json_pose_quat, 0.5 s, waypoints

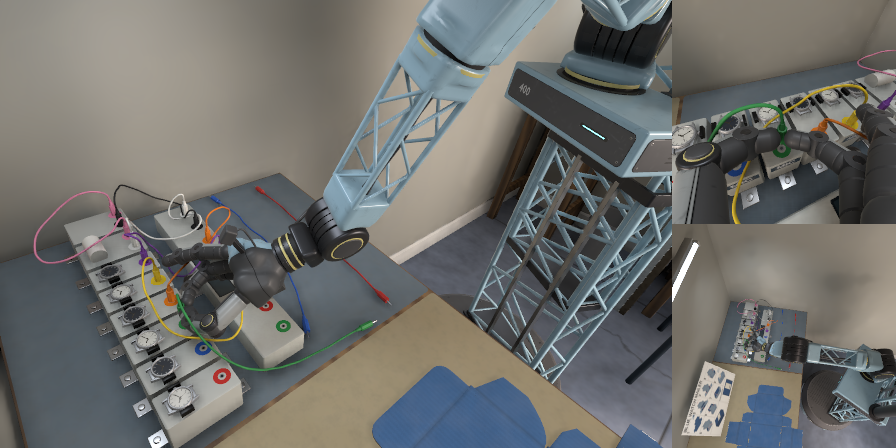R 862 214 97, 88 8 -47, 9 -100 -1, 3, tips 0 -16 159, 30 93 177, 0 10 162, -30 93 177. Base. Camera 756 662 612, -22 -76 -61, -97 21 9
{"arm": {"position": [0.862, 0.214, 0.097], "rotation": [0.027, -0.856, -0.035, -0.515], "gripper": 0.003, "thumb": [0.000, -0.016, 0.159], "index": [0.030, 0.093, 0.177], "middle": [0.000, 0.010, 0.162], "ring": [-0.030, 0.093, 0.177]}, "base": [0.000, 0.000, 0.000]}

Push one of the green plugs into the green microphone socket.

{"arm": {"position": [0.860, 0.214, 0.087], "rotation": [0.023, -0.856, -0.037, -0.516], "gripper": 0.000, "thumb": [0.000, -0.004, 0.152], "index": [0.030, 0.094, 0.177], "middle": [0.000, -0.008, 0.150], "ring": [-0.030, 0.094, 0.177]}, "base": [0.001, 0.000, 0.000]}
